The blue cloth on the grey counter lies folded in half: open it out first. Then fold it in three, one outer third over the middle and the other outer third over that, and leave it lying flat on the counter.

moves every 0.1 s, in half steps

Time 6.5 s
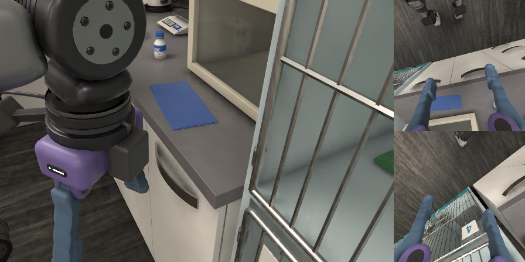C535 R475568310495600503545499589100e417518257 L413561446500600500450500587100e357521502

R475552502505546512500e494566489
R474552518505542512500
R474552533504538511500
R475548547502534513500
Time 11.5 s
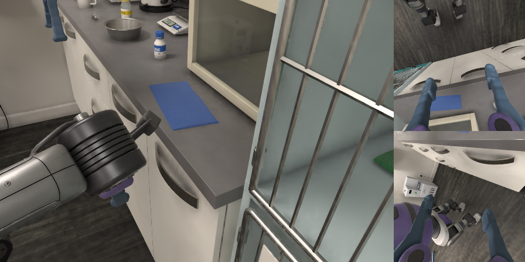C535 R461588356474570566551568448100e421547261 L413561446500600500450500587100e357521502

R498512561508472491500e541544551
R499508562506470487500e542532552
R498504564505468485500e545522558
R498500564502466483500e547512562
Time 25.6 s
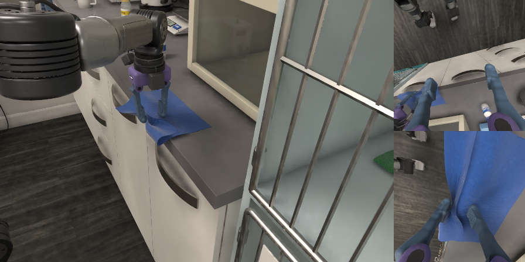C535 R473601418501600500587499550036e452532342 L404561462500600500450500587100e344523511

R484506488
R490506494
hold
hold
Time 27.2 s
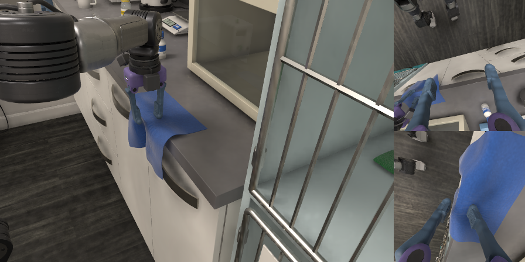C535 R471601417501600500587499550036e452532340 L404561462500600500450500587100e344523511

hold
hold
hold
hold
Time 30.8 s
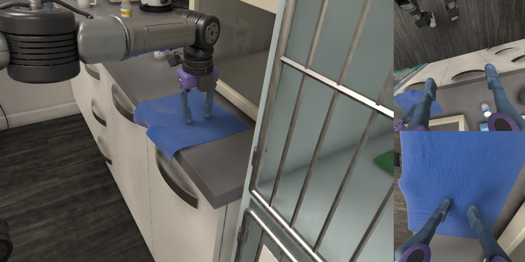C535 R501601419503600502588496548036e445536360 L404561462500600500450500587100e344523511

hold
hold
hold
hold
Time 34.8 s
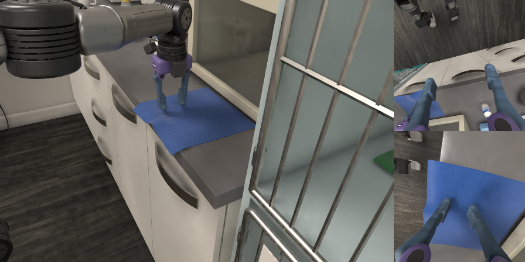C535 R485598428500600500587500549036e446533358 L404561462500600500450500587100e344523511

R484528507499498502500
R493520505
R498510506500502500500
R498506511500506500500
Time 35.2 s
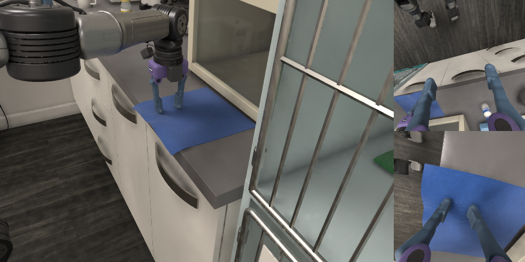C535 R483601429500600500587500549036e446535359 L404561461500600500450500587100e344523511

R500506516500508500500
R500506516502508501500
hold
hold
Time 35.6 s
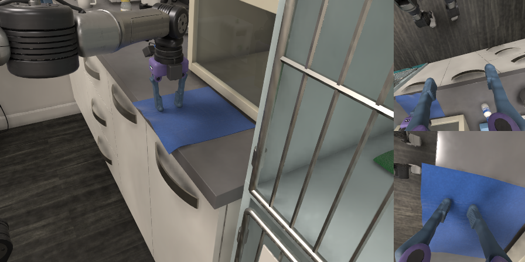C535 R483601431500600500589500545035e444535362 L404561462500600500450500587100e344523511

hold
R498492499500498500500
R500476494500496497514
R504462483507496485500
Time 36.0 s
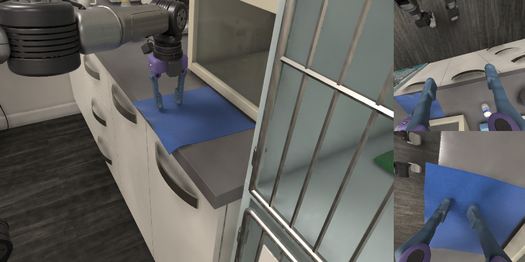C535 R483598431502600501588498547036e445534361 L405561462500600500450500587100e344523511

R505458473515494473528
R503464463519494469500
R496474459520496467500e525466400
R485488456517498467500e516472405
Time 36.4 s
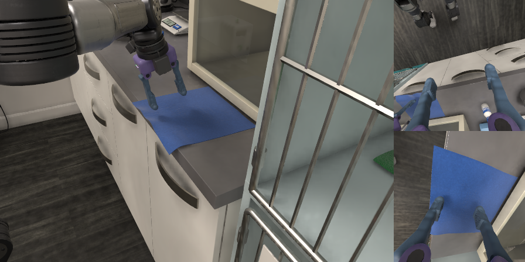C535 R483591422527595515583469547064e452526339 L404561462500600500450500587100e344523511

R475498455517498467500e509486413
R470512461519498469500e504498427
R468524470519500469500
R469534478517500467500
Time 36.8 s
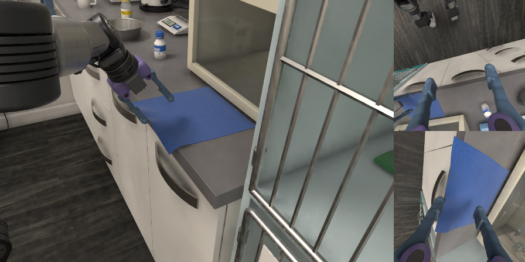C535 R477594414549583528571444541064e453525323 L404561462500600500450500587100e344522511

R473538485518500470500
R485524493513500482500
hold
hold
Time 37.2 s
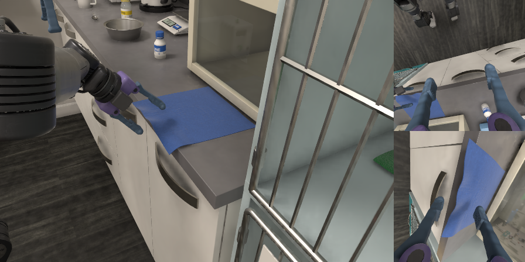C535 R474598412558574534564433537064e453530319 L404561462500600500450500587100e344522511

hold
R509524505502500494500
R519546511505500491500
R528540516502500494500
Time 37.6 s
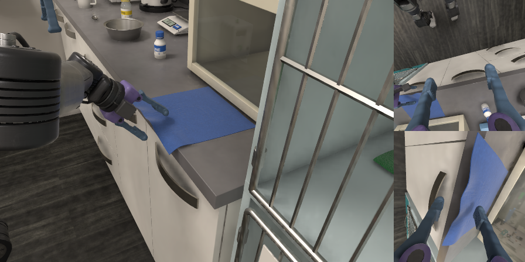C535 R477605414560571535562430536064e453534321 L404561462500600500450500587100e344522511

R530516518501500498496
R513494509501500498500
R498482499501500498489
R491478495
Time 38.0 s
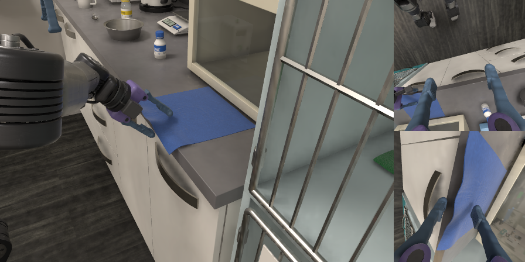C535 R479603415561571536561429535052e453535322 L404561462500600500450500587100e344522511

R494482495500500500490
R497488497
R500490500499500502485
R498492499e501488498
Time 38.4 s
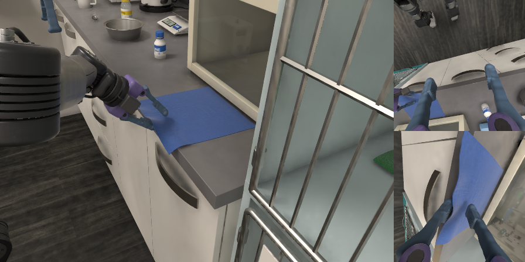C535 R478600415561571535562430535027e453533321 L404561462500600500450500587100e344522511

R497494497500500500483e500490503
R493500496
R493504496
R494508498
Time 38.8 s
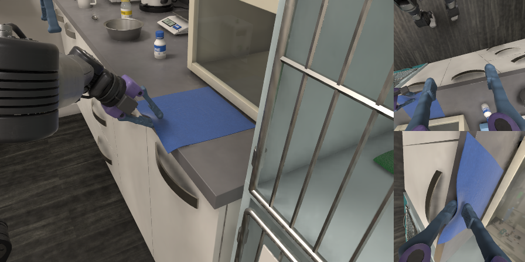C535 R477600414561571535562430535012e453532321 L404561462500600500450500587100e344522511

hold
R500500500
R500500500500500500488
hold
R500500500
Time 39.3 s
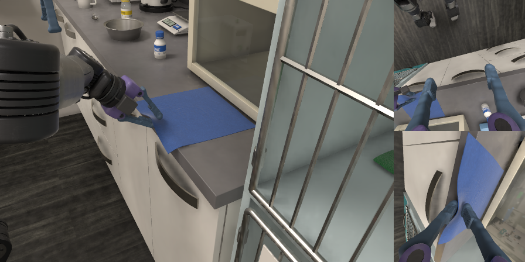C535 R477601414561571535562430535002e453532321 L404561462500600500450500587100e344522511

hold
R501498498499500502500
R500490497494500510500
R498480499487500521500
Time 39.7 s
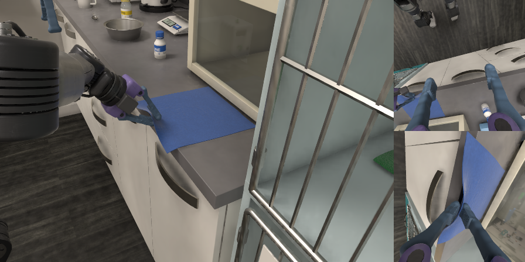C535 R477600414559574534564432537002e453531321 L404561462500600500450500587100e344522511

R503476503484500528500
R510476506482500530500
R519480511484500528500
R524486515484500528500
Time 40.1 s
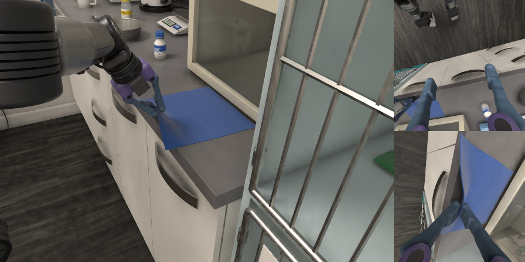C535 R479595415541588524576452544002e453524325 L404561462500600500450500587100e344522511

R528492516484500528500
R531498519485500527500
R531506519485500527500
R531510519485500527500
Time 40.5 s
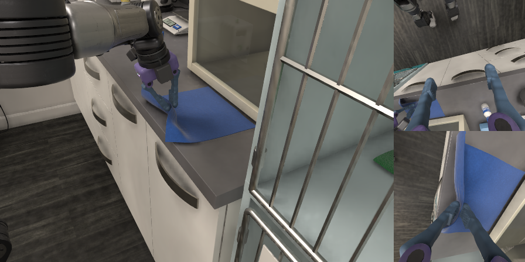C535 R486594419521597512584475548002e453525337 L404561462500600500450500587100e344522511

R530512518486500522500
R527518515487500521500
R522520511489500519500
R513520506490500515510
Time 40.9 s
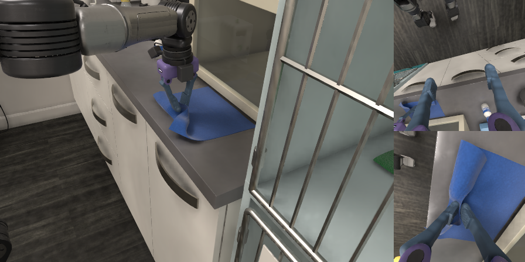C535 R491598423504600503586495550002e448531353 L404561462500600500450500587100e344522511

R506512502493500508500
R503504500
R501500498500502500500
R503500500500502500506
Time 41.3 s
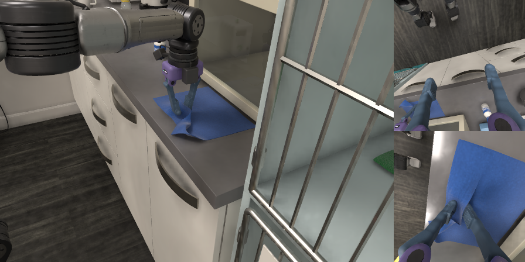C535 R492599423500600500587500550012e446533359 L404561462500600500450500587100e344522511

R512504505501500498500
R519508511503500497510
R521504513502500494500
R521494513504502493540
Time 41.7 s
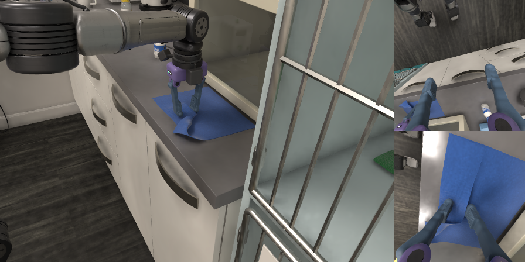C535 R495600425502600501587498550028e444534363 L404561462500600500450500587100e344522511

R524476512508514494540
R525462514513524498540
R522472514516528500529
R518490513519530503500
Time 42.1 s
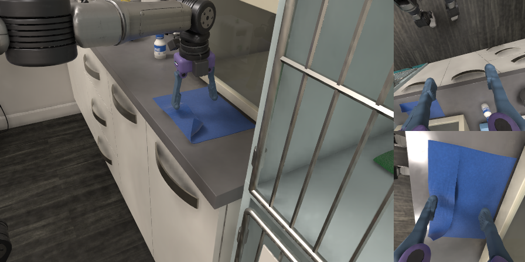C535 R500594428505599509593492536095e443532365 L404561462500600500450500587100e344522511

R516506509522528505500
R512516505521526510500
R506522505521526513500
R505526504519524511500
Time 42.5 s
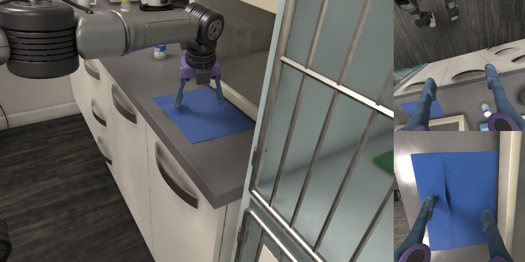C535 R503597430501597524599495514096e445535361 L404561462500600500450500587100e344522511

R502526501515520510500
R500524500508516509500
R500514503502510504500
R499508502500502500500
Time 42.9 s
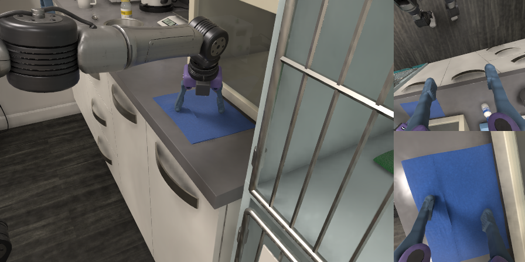C535 R503601430499595531600501502096e445538359 L404561462500600500450500587100e344522511

hold
hold
R494508495490506499500
R487508491480514499500
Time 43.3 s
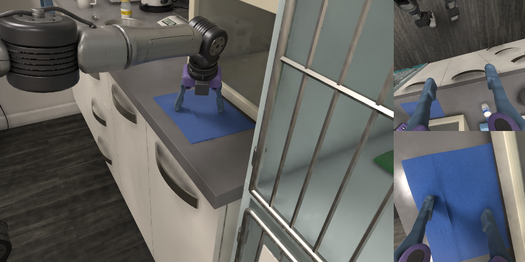C535 R503601430500596529600501499096e445538359 L404561462500600500450500587100e344522511

R484508491479514500500
R487508491482512500500
R487508491483512501500
R485508490483514501500
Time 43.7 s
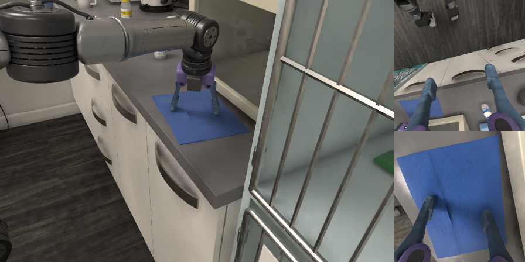C535 R500601428501599516599501489096e444536361 L404561462500600500450500587100e344522511

R484508491485516503500
R482508490486516501500
R481508489486516501500
R481508486487518502500
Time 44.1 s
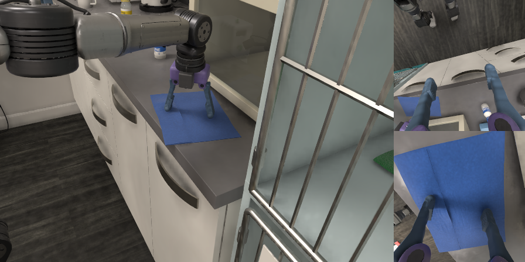C535 R496602426501600506597500476096e444535362 L404561462500600500450500587100e344522511

R476506485490524502500
R470506482492532503500
R473506482494538500500
R479506487497542500500
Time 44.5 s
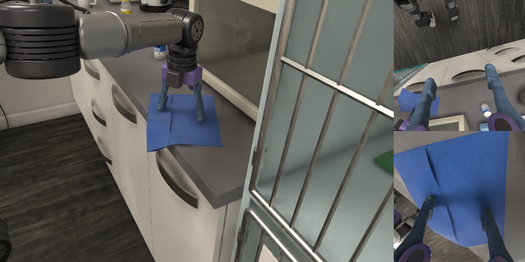C535 R491602422500600501589500454096e447533356 L404561462500600500450500587100e344522511

R488506492499554502500
R497506497497566500500
R498506499498572499500
R498506499500574500500
